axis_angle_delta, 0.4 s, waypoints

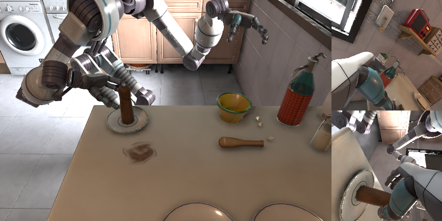R 400 -400 108, 82 18 -54, -22 97 -1, 66, tips 21 15 153, 30 101 155, 6 101 155. L 743 44 282, 43 -81 -41, -90 -44 -6, 119, tips 21 13 152, 30 -130 154, 6 -130 154. Camera 971 -967 667, -42 67 -62, 85 53 0

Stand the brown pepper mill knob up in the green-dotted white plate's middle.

right position: -4.9 -1.1 5.2; rotation: 0.34 0.85 0.39 0.1; gripper: 8.0; thumb: 0.0 -0.7 0.0; index: 0.0 0.7 0.0; middle: 0.0 0.7 0.0
left position: 0.0 0.0 0.0
